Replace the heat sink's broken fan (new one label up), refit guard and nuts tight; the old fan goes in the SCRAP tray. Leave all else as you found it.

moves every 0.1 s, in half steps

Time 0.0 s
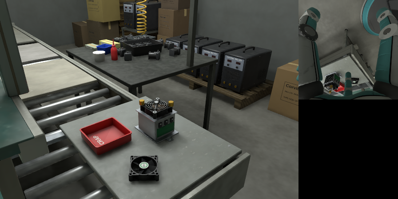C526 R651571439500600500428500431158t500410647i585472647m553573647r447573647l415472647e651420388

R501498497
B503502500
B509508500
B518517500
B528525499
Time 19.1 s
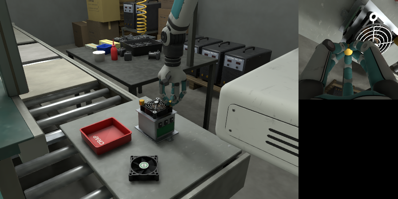C526 R524604459500600500468500595015t500484646i516496647m508513647r490512647l485494646e550458405

R501496497500398500500
R503498497500398500500
R503498497499396498500
R501496497499396498500t500509496i486502493m494486492r509490493l511505494
R501496497500396500500
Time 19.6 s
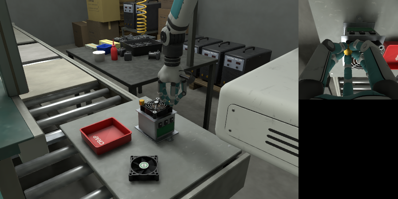C526 R524604459500600500404500526015t500484647i515496647m508513647r490512647l485494646e549459405

R503498497500396500500
R503498497500398500500
R501496497500398500500
R504496499500396500500
R504498499500396500500
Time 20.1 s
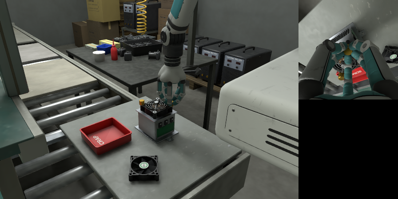C526 R524604459500600500431500428015t500484647i515495647m508513647r491512647l485494646e549458404

R501498497500396500500
R501496497500396500500
R502496499500398500500
R502498499500404500500
R502498499501440502500
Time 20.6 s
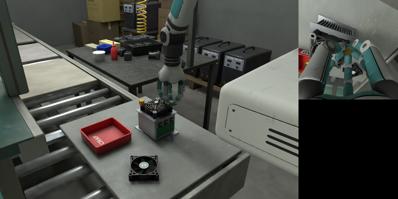C526 R524604459500600500515500401015t500484647i515495647m509512647r491512647l485495646e549458404

R502496499501478502500
hold
hold
R502498499500504500500t500507496i490503494m495490494r506492495l508504495
R502498499500506500500t500503498i496501498m498497498r502497498l503501498
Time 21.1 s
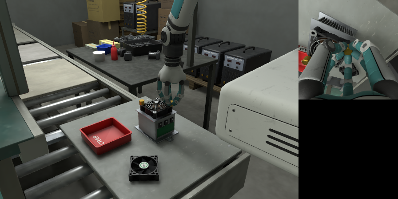C526 R524604459500600500517500402015t500484647i515495647m509512647r491512647l485495646e549458404

R501496497500510500500t500499500i501500500m500501500r500501500l499500500
R502498499500520500500
R502498499500542500500t500499500m500501500r500501500l499500500
R502498499500564500500i501500500m500500499r499500500
R502498499500584500500t500497500i503499500m502502500r498502500l497499500
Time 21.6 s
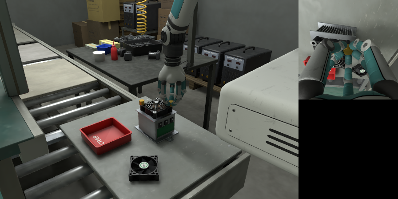C526 R524603459500600500479500402020t500482647i517495647m510514647r490515648l482494647e549458404

R502498499500596500500t500495500i505498500m505506499r496504499l494498500
R502498499500602500500i504498499m504505499
R501498497500602500500t500498499m502503499l497499500
R499498498500602500500i501500500r499501500l501500500
R500498500500602500500l501500500
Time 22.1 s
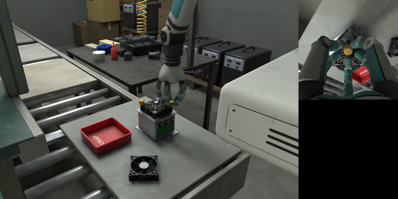C526 R524603459500600500412500453030t500477647i521493647m513519646r486518647l478493647e549458404

R502498499500604500500
R502498499500604500500
R502498499500602500500
R501498497500602500500
R501498497500602500500
